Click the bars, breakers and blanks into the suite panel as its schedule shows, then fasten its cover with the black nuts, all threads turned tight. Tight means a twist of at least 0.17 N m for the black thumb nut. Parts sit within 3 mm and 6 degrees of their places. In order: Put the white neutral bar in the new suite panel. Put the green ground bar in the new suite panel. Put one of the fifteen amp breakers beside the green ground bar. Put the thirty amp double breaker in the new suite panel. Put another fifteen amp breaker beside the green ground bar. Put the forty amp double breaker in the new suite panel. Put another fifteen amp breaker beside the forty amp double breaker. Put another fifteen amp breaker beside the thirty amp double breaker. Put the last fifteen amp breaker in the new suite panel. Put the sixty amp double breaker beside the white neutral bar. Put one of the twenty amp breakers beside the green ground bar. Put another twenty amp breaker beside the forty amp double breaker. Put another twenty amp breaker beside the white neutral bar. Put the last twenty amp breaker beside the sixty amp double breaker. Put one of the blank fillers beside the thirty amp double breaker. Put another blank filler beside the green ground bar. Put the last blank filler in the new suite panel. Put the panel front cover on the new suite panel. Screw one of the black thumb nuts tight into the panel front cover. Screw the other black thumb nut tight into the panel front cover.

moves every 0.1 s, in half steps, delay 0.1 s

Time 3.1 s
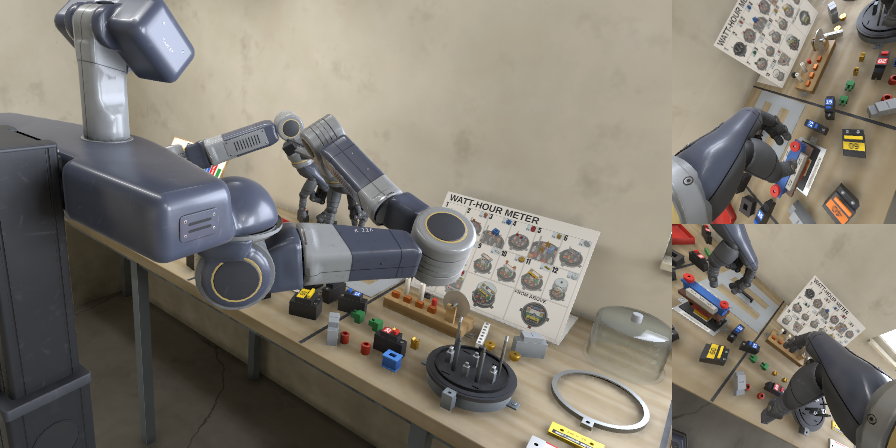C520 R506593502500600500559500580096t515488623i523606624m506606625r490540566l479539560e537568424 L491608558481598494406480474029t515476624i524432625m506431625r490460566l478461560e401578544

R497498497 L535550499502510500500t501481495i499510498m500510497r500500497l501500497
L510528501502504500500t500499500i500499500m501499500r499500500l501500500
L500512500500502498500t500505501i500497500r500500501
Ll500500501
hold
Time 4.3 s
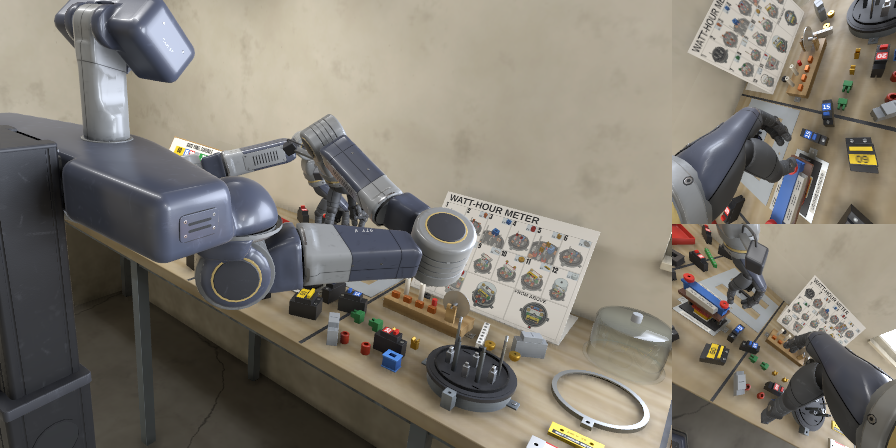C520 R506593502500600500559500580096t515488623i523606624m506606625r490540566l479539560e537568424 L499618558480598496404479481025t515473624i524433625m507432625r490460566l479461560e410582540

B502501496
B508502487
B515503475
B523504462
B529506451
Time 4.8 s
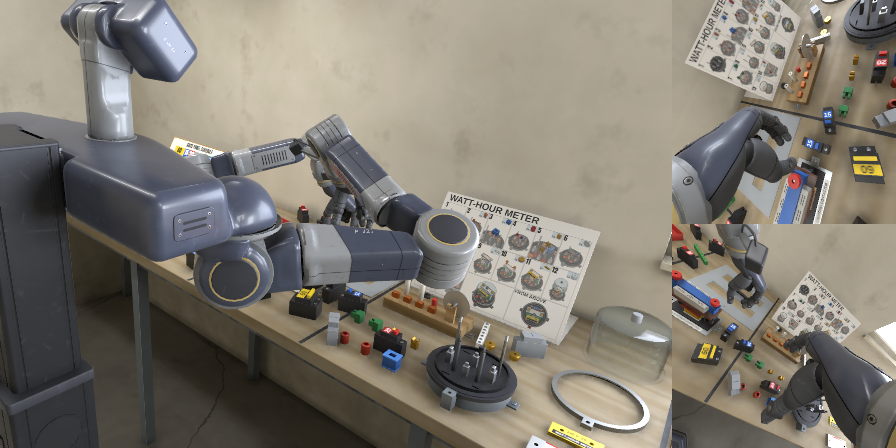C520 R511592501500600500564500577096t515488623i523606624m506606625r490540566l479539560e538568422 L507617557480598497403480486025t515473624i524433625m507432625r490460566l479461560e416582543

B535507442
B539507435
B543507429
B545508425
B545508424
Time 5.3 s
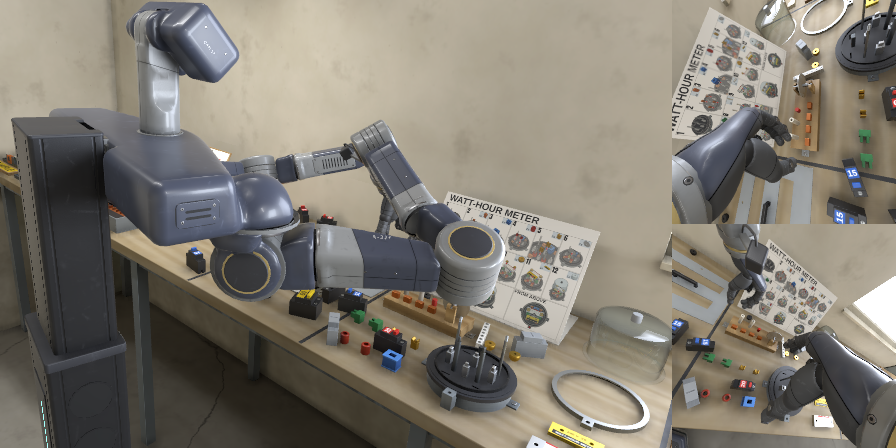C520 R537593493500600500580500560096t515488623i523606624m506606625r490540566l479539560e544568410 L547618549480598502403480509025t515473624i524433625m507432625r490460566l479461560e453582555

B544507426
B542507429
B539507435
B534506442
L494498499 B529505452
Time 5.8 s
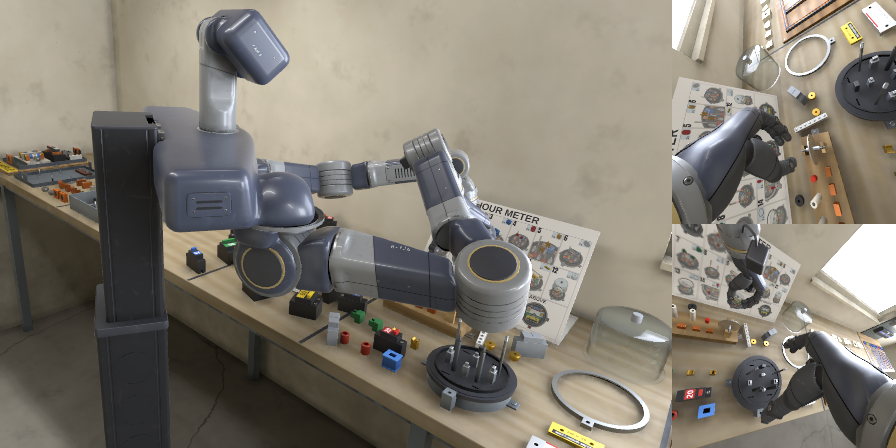C520 R563593476500600500593500536096t515488623i523606624m506606625r490540566l479539560e547568394 L587618528481598507409479535025t515473624i524433625m507432625r490460566l479461560e499582559

B522505462
B515504474
B507502487
hold
hold
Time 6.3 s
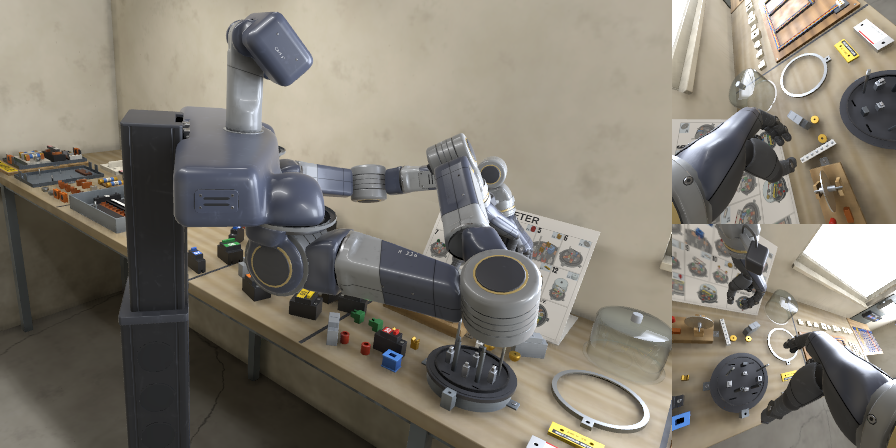C520 R572593468500600500597500526096t515488623i523606624m506606625r490540566l479539560e547568387 L601618516482598510413479545025t515473624i524433625m507432625r490460566l479461560e520582557

L496498499500500500500
L500500500
hold
hold
hold
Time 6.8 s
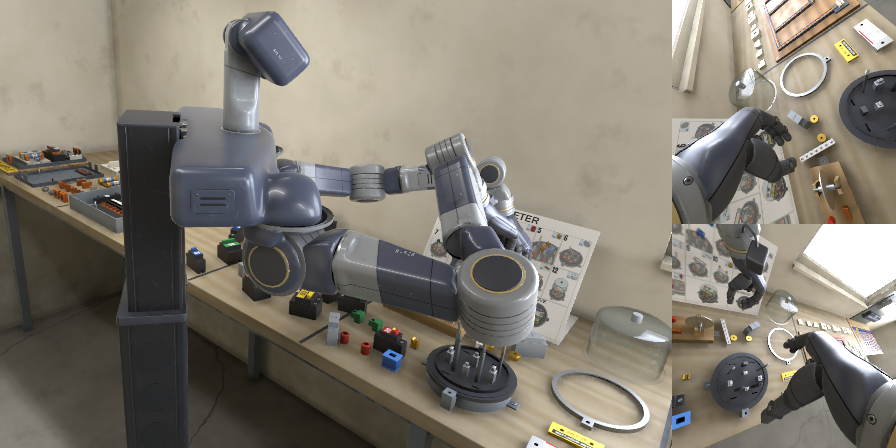C520 R571593468500600500597500526096t515488623i523606624m506606625r490540566l479539560e547568387 L601618516481598510413479544025t515473624i524433625m507432625r490460566l479461560e520582557

hold
L496506499
L498518500
L498548500
L496576499
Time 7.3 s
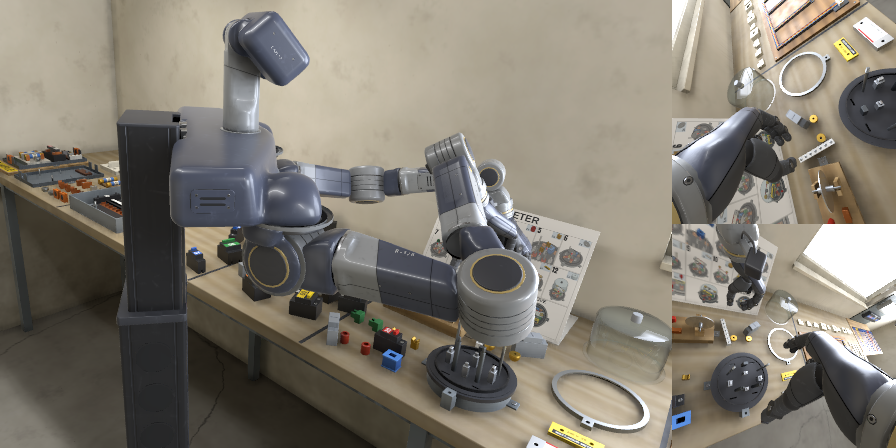C520 R571593468500600500597500526096t515488623i523606624m506606625r490540566l479539560e547568387 L600621516482598510413479544025t515473624i524433625m507432625r490460566l479461560e520583557

L494586499
L496580499
L496562499e495526497
L496540499
L498518500
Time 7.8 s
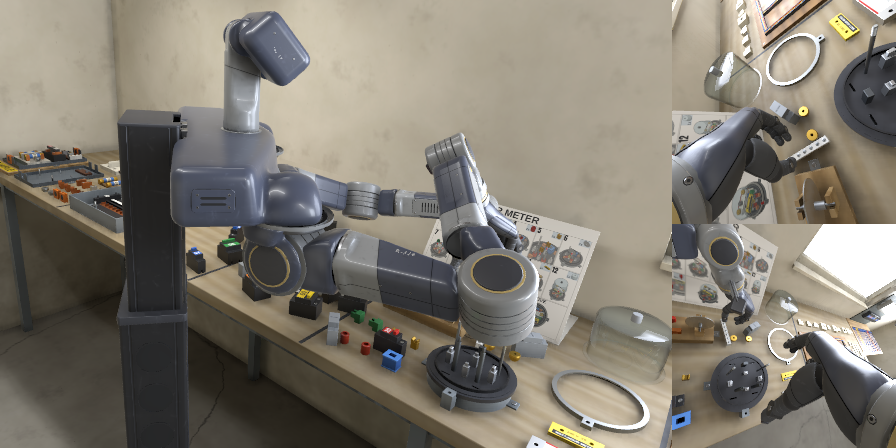C520 R571593468500600500597500526096t515488623i523606624m506606625r490540566l479539560e547568387 L600641516481598510413479544025t515473624i524433625m507432625r490460566l479461560e518594557

hold
hold
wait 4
L495504503
L490514506
L490528506500498500500
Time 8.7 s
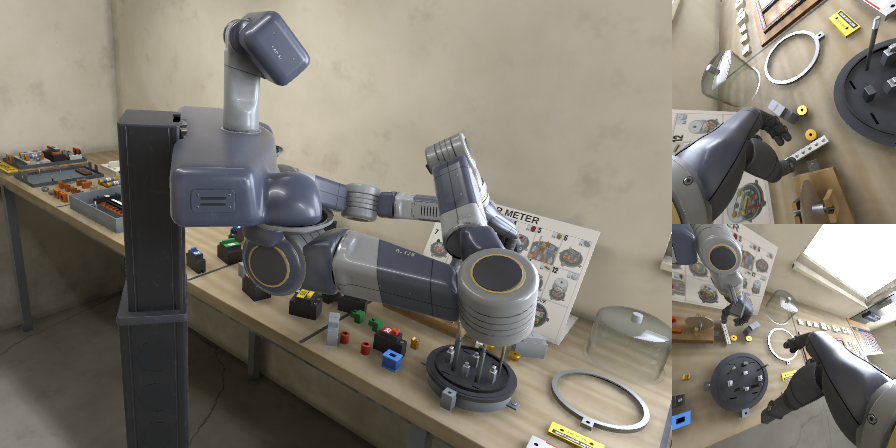C520 R571593468500600500597500526096t515488623i523606624m506606625r490540566l479539560e547568387 L600643516482598510413479544025t515473624i524433625m507432625r490460566l479461560e517595557

L493536502
L496544501
L498544500
L498540500
L498532500
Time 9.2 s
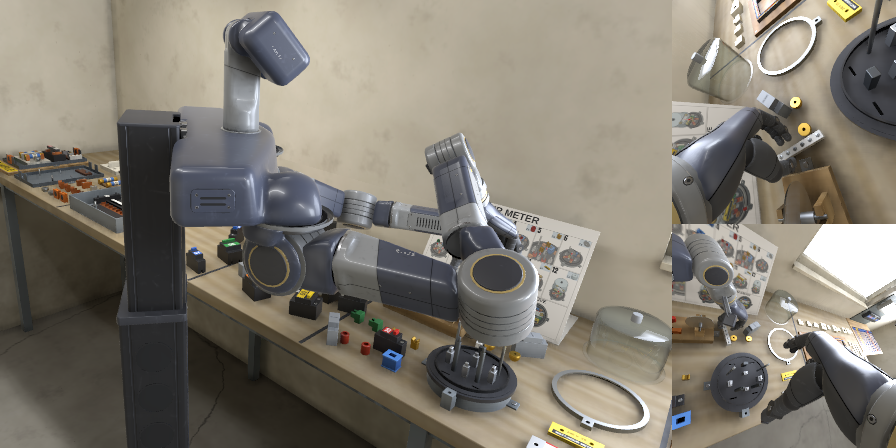C520 R571593468500600500597500526096t515488623i523606624m506606625r490540566l479539560e547568387 L599653517481598509413479544025t515473624i524433625m507432625r490460566l479461560e515600556

L496524501
L498512501
L498504501
hold
hold
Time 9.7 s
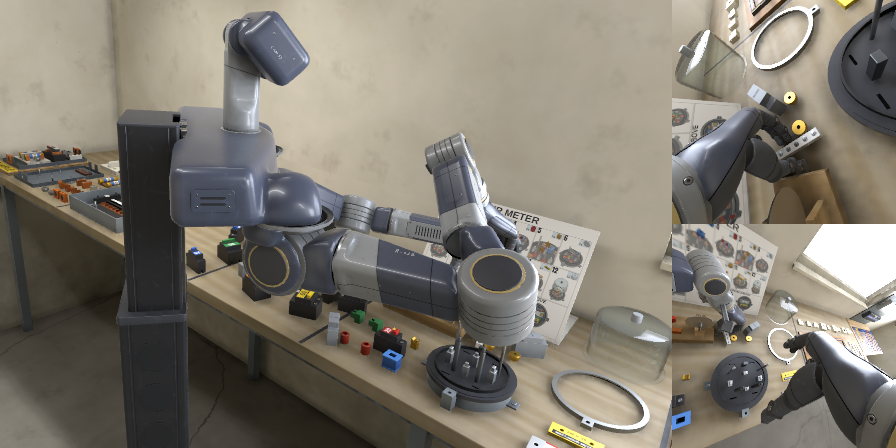C520 R571593468500600500597500526096t515488623i523606624m506606625r490540566l479539560e547568387 L599659517482598509412479544025t515473624i523434625m507432625r490460566l479461560e515603555

Lt500495500i500503500m500505500
hold
Lt500495500i500503500m500505500
Lt500496500i500503500m500505500
Lt500496500i500503500m500505500
Lt500496500i500503501m500505500
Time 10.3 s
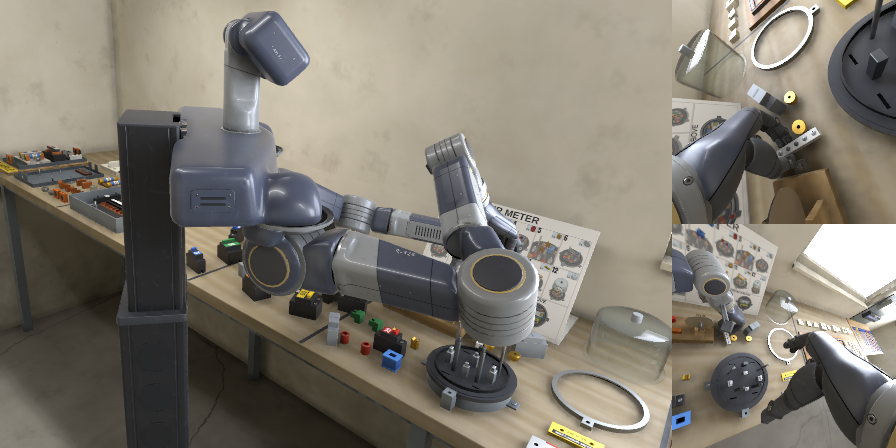C520 R571593468500600500597500526096t515488623i523606624m506606625r490540566l479539560e547568387 L599659517481598509412479544014t515468624i523438625m507439625r490460566l479461560e515603555

Lt500501500i500503501m499500500
Li500504500
Li500506499
Lt500490498i500503499m500505498r500500499
Lt501482495i499505498m500509497r500500497l500500498
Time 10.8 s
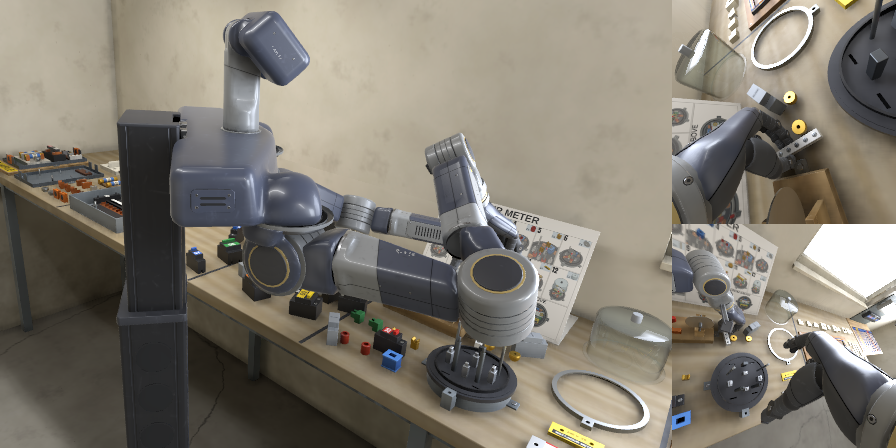C520 R571593468500600500597500526096t515488623i523606624m506606625r490540566l479539560e547568387 L599659517481598509412479544013t515469625i524442626m506440626r490460566l479461560e515603555

Lt502476492i498507497m500511496l501500497
Li498509497r500500497
Lr500500497l501499497
Lt502480493m499511495r500500497
Lr500500497l500500498
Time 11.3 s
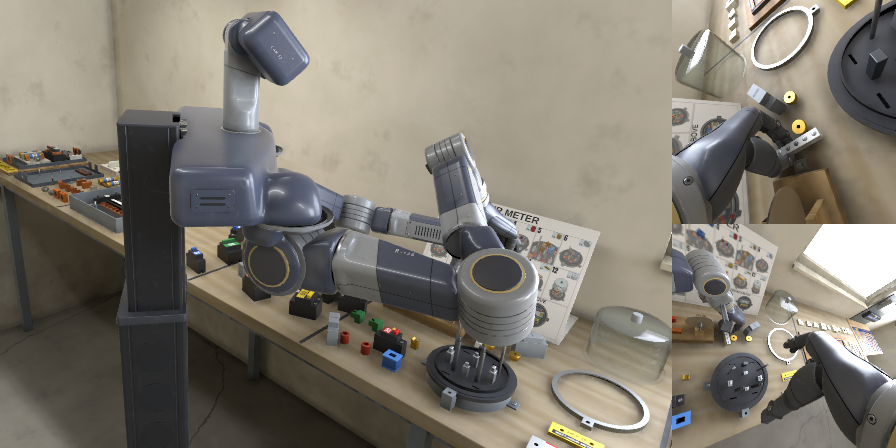C520 R571593468500600500597500526096t515488623i523606624m506606625r490540566l479539560e547568387 L599659517481598509412479544009t515466624i523442626m507441626r490460562l479461556e515603555

Lr500500497l500500498
R503500503500502500500t500508501i500489501m500492500 L498486500
R515500506500506500500t500512501i500485501m500488500 L496464499r500499498l500499498e504482507
R544502513500516500500t500512501i501487500m500488500 L498434501e505468514
R583508523500530500500t500512500i501489500m500488500 L497408503e509458513
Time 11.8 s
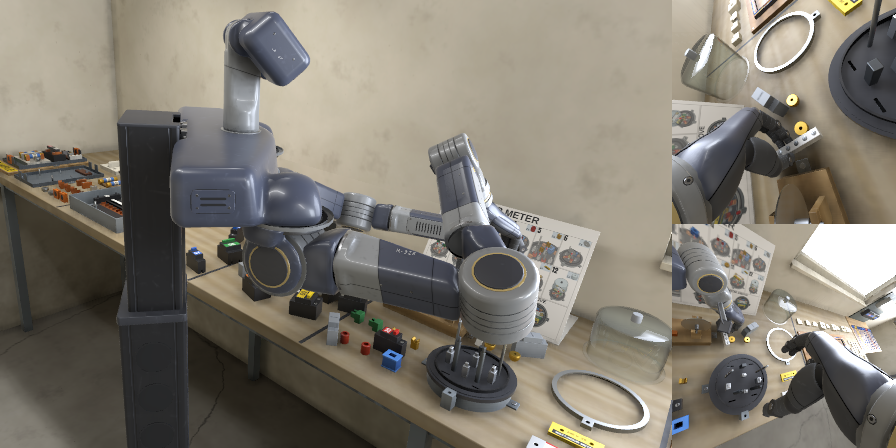C520 R574593469500600500597500523083t515497624i523593625m506597625r490540566l479539560e548568388 L599654517481598509412479544009t515466624i523442626m507442626r491459558l479460553e515601556

R611530532500540500500t500513500i500488500m500488500 L484394514498504500500t503480493r499499498l500499499e500458525
R627564536500544498500t500513500i500495500m500488500 L462394538498510500500e482466547
R619584534500542498500t500505500i500495500m500495500 L434410566499516498500e457480572
R598586527499536498500t500504500m500495500 L409436590499522498500i498510496r500498499l500499499
R567572519499524496500t500505500i500496500r500500499l500500499 L390460606497526497500
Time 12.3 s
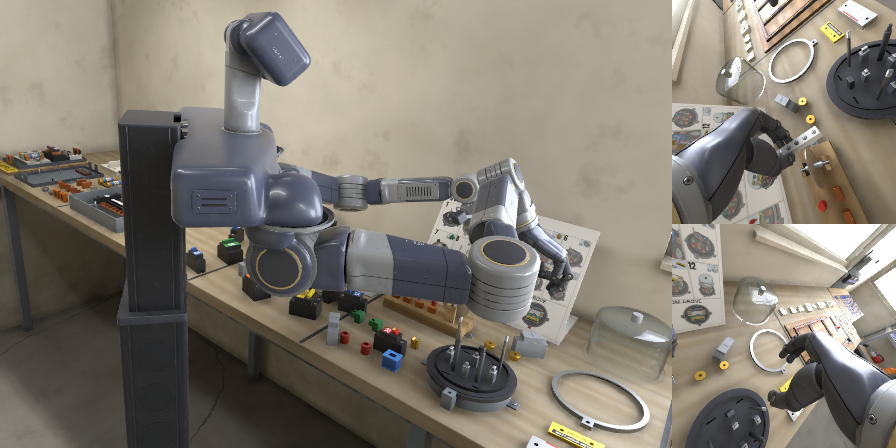C520 R605608477498600500599502486055t515512624i524581625m506582625r490540566l479539560e554570405 L589629527484598510416481551009t516466624i523441626m507442626r490458556l478459551e511592568

R536552511501514496500t501523496i499488498m500488497r500500497l500500498 L385484611497528497500e395528579
R514530503t500506499i500496499m500496499r500500499l500500499 L385496611497528497500
R502512499500502498500t500494500i500503500m500502500r500500501l500500501 L385500611496528499500
R499504498 L387500612496528499500
Rm500504501 L387502612496528499500e398518528
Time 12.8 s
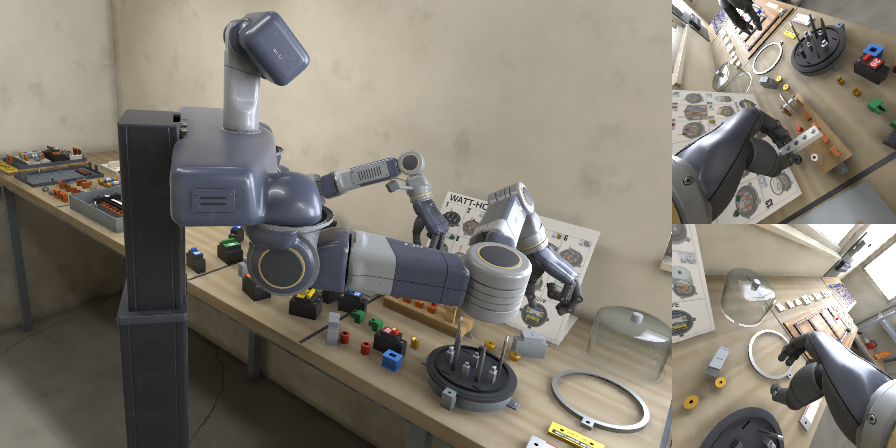C520 R613618480500600500597500477043t515519624i524577625m506577625r490540566l478539559e555575413 L559625557490599511431486571009t516466624i523441626m507442626r490457556l478458551e482600587

L387502612496528499500e404510521
L387500612496528499500e412506513
L387500610496528499500e414486513
L387500610496528499500e415454520
R499500498 L389500610496528499500t501480493e416430520
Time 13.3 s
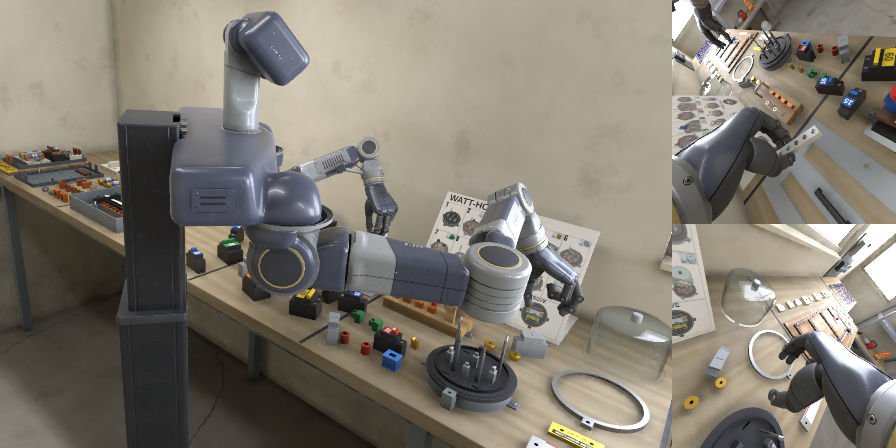C520 R613618480500600500597500477050t515514624i524579625m506579625r490540566l478539560e555576413 L529626588496599509452490587009t516466624i523441626m507442625r490457556l478458551e455602593

L392500607494526499500e428418515
L404514593496524499500e450432508
L423536575498520500500e479470503
L448546551498514500500e494502499
L470544528500508500500
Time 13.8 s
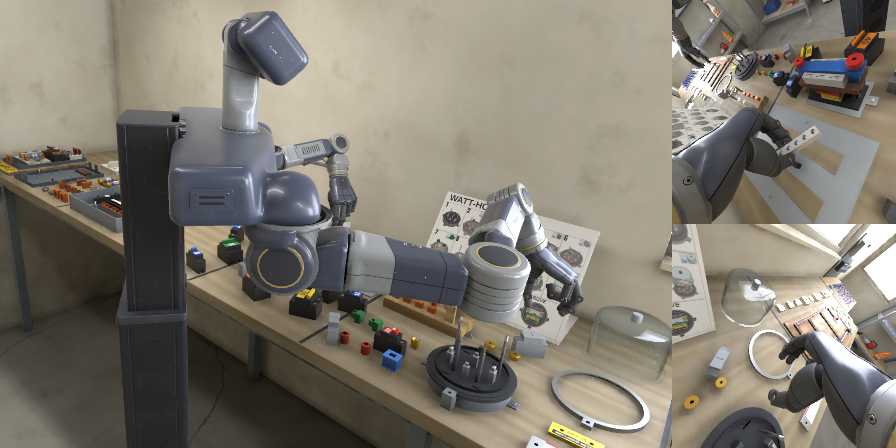C520 R613618480500600500597500477050t515514624i524579625m506579625r490540566l478539560e555576413 L504631613499600505471494596009t516466624i523441626m507442626r490457556l478458551e438587596

L487532509
L496514501
hold
hold
hold
hold
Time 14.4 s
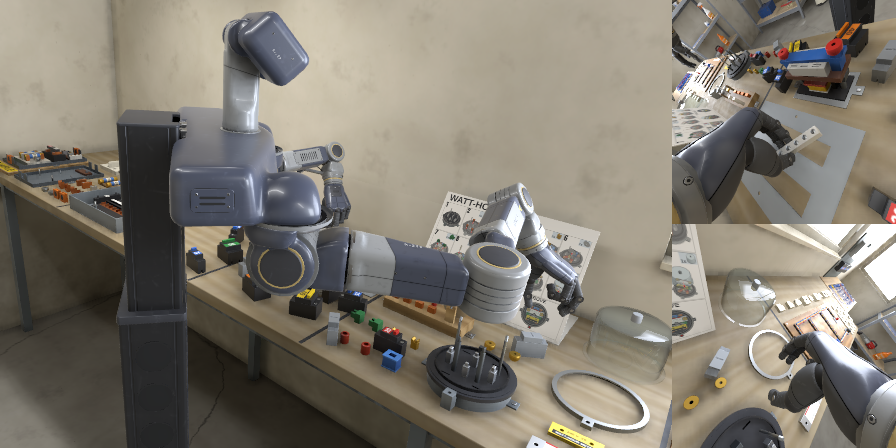C520 R613618480500600500597500477050t515514624i524579625m506579625r490540566l478539560e555576413 L501637616499600506474494596009t516466624i523441626m507442626r490457556l478458551e438589595

hold
L499498496
R497498495 L501498494t500481493i499509497m499511494
hold
L499498496
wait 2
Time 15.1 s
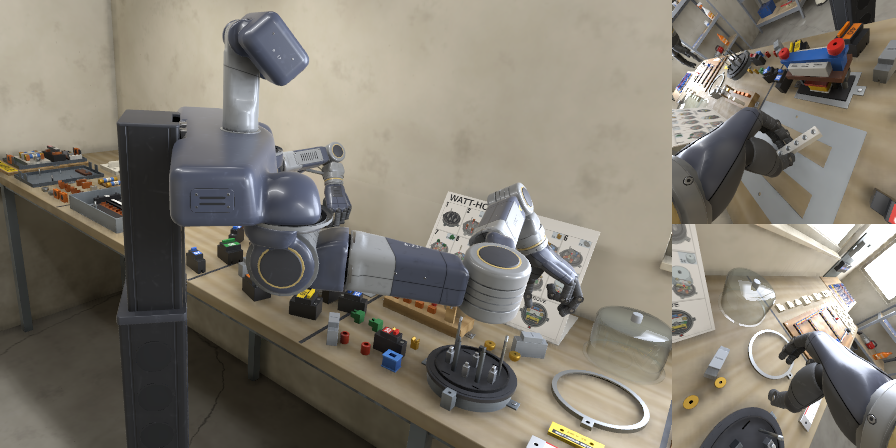C520 R613618480500600500597500477050t515514624i524579625m506579625r490540566l478539560e555576413 L502637615499600506474494596009t516466624i524441626m507442625r490457556l478458551e438589595

B499501501
B498506504
R497498497 B496513510
B493521516
B490528521
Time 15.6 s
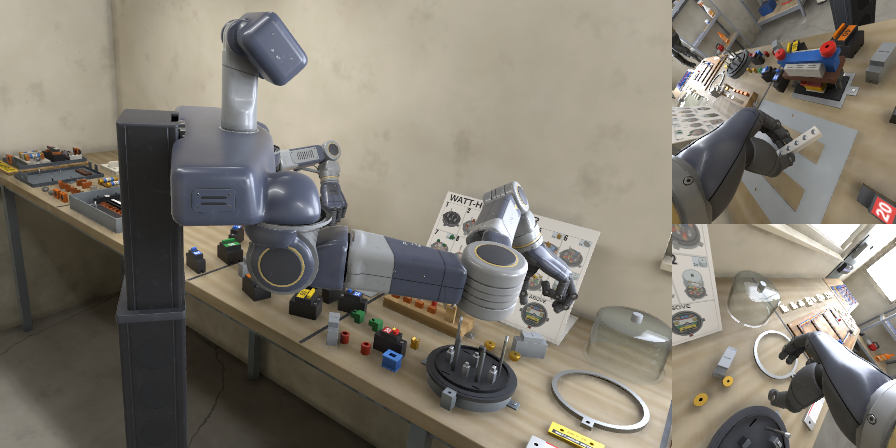C520 R611618485500600500598500479050t515514624i524579625m506579625r490540566l478539560e555576417 L497637619498600506472494596009t516466624i524441626m507442625r490457556l478458551e435589597

B488535526
B485541530
B483546534
B481551538
B480555541
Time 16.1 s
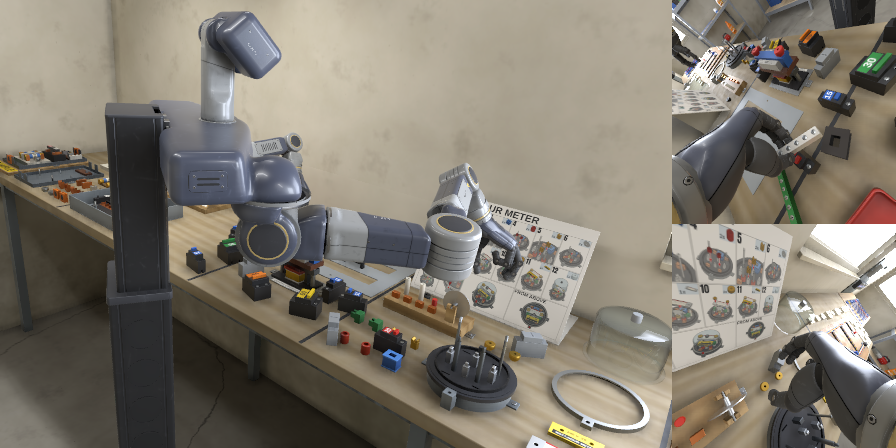C520 R593618522500600500600500490050t515514624i524579625m506579625r490540566l478539560e547576445 L465637642498600506461494592009t516466624i524441626m507442625r490457556l478458551e409589612

B478558544
B477560546
B477562547
B477563547
B476563547
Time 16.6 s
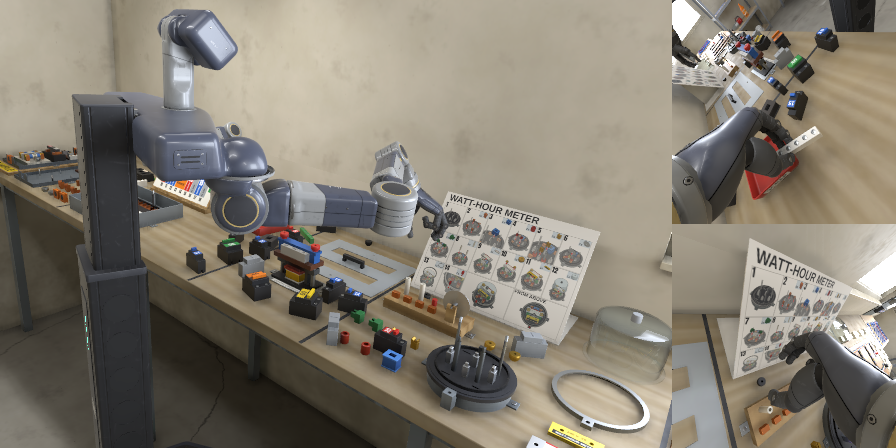C520 R560618575500600500600500507050t515514624i524579625m506579625r490540566l478539560e528576489 L413637671497600505446494584009t516466624i524441626m507442625r490457556l478458551e364589630

B476562547
B477561546
B478558544
B480555541
B482550538
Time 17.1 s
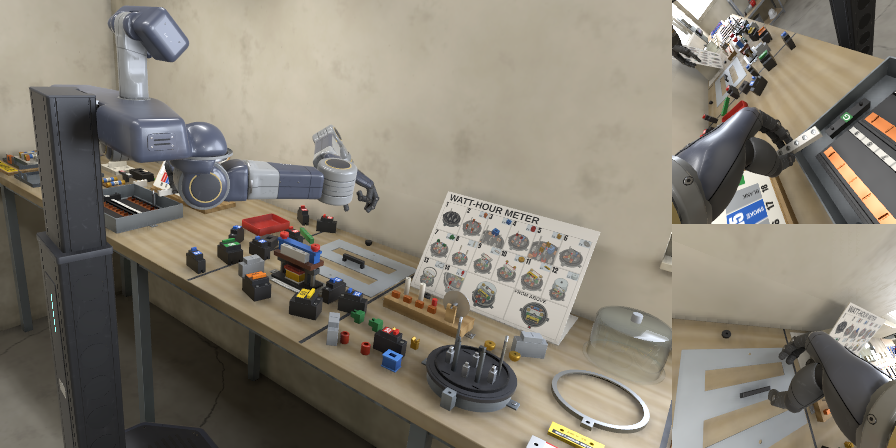C520 R517618620500600500597500525050t515514624i524579625m506579625r490540566l478539560e500576531 L356637690496600504432494573009t516466624i524441626m507442625r490457556l478458551e314589641

B483545534
B485540530
B488534525
B491528521
B493521516
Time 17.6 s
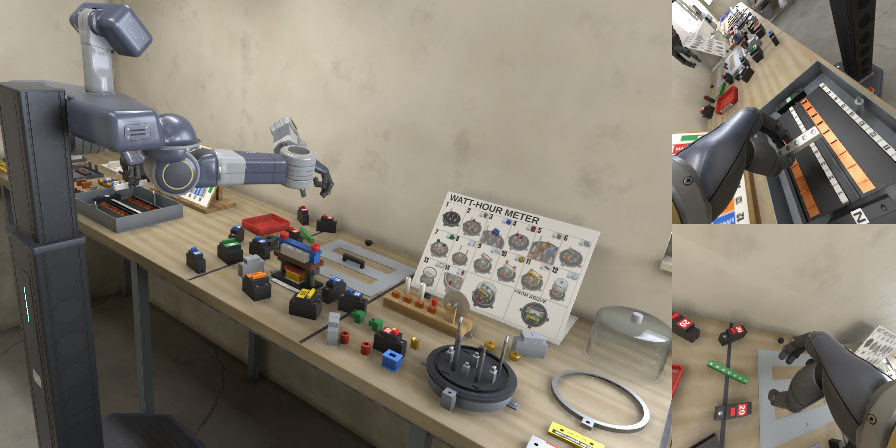C520 R484617646500600500593500536050t515514624i524579625m506579625r490540566l478539560e477576557 L316637696496600504424494565009t516466624i524441626m507442625r490457556l478458551e278589644

B495513510
B498506504
hold
hold
L500498498
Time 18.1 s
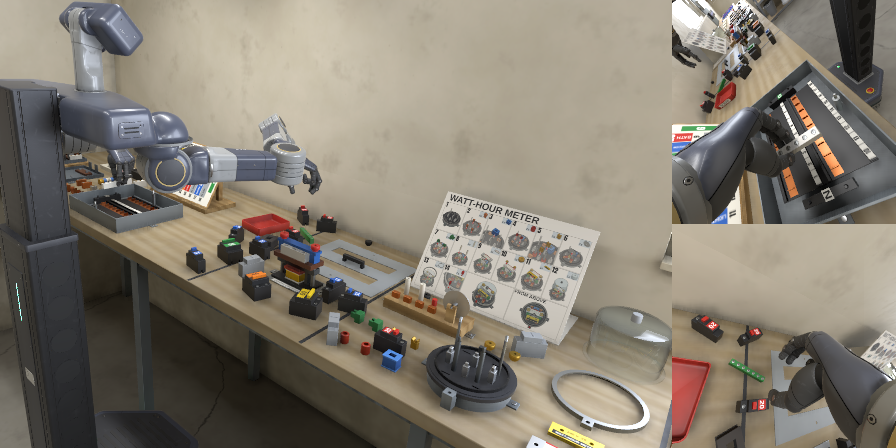C520 R477618651500600500592500538050t515514624i524579625m506579625r490540566l478539560e470576564 L308637697496600504422494563009t516466624i524441626m507442625r490457556l478458551e268589644

hold
hold
hold
hold
hold
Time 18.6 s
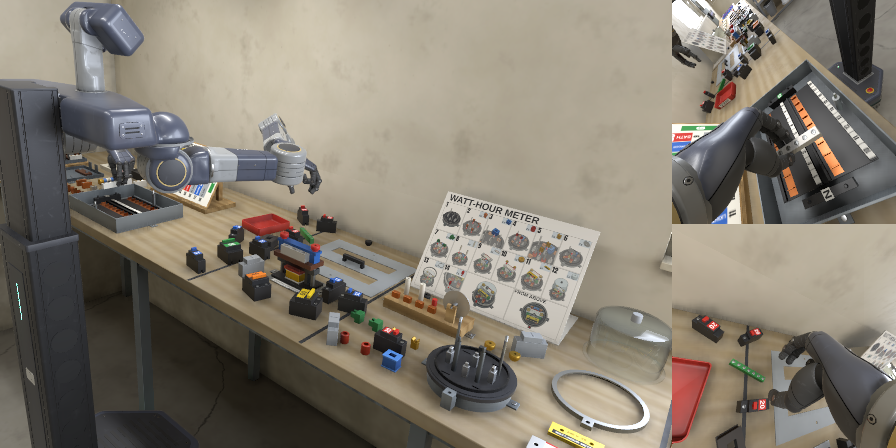C520 R477618652500600500592500538050t515514624i524579625m506579625r490540566l478539560e470576564 L308637697496600504422494563009t516466624i524441626m507442625r490457556l478458551e268589644

R504506501
R509518506 L496498499
R519548515 L482498514
R527578523 L468498529
R529588526e482540522 L456504543
